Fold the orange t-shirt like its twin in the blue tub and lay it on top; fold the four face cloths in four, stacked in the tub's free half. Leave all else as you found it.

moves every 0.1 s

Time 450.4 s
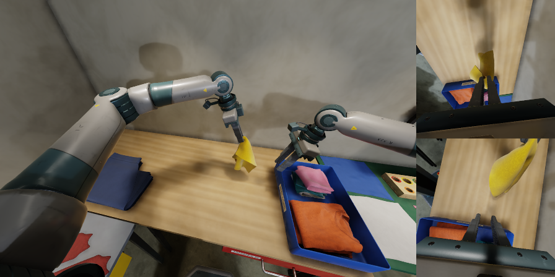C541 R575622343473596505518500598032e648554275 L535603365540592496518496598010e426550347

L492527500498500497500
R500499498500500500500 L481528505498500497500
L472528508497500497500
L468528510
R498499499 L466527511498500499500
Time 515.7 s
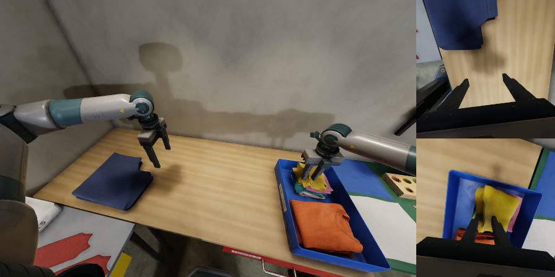C541 R618645343508600499599492486035e651563269 L446619355505600499521500598099e365550320

hold
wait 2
R501499499500500500508
R502499499500500500518
R503499498
R504499498500500499509
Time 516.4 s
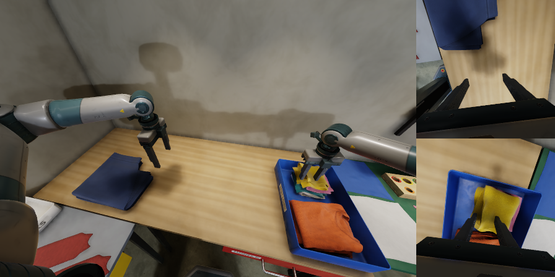C541 R619645343508600498599492486053e651563269 L446619355505600499521500598099e365550320

R504499498
R504499498
R503498499
R502497499
R501496499
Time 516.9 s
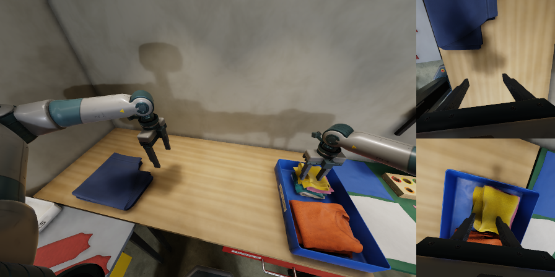C541 R620645342509600498599491486062e652563268 L446619355505600499521500598099e365550320

R500494499
R499489499
R498482500
R497474500
R495467501
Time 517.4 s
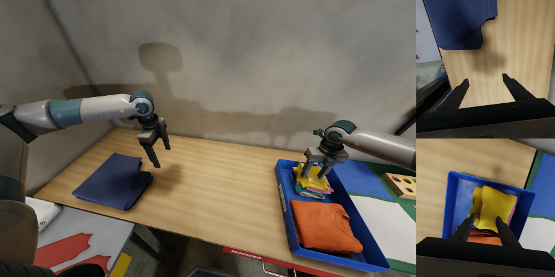C541 R620640343509600499599491486062e652561268 L446619355505600499521500598099e365550320

R489459502e498482506
R482452505e494480513
R477451506e492478517
R476456506
R483470504
